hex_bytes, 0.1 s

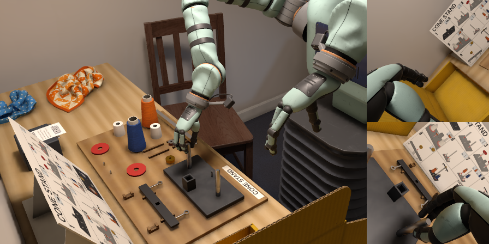R -28 642 869, 0 100 0, -76 0 -65, 14, tips 12 26 105, 20 53 105, 5 52 105. L 161 388 538, 0 100 0, 89 0 46, 81, tips 13 10 103, 18 -89 104, 3 -90 105. Base. Camera 747, -3 54 84, 100 6 0

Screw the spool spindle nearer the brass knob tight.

80080080080680458FD3E800800800800800800800800800800800800800800800000800800800800800800800800800800800800
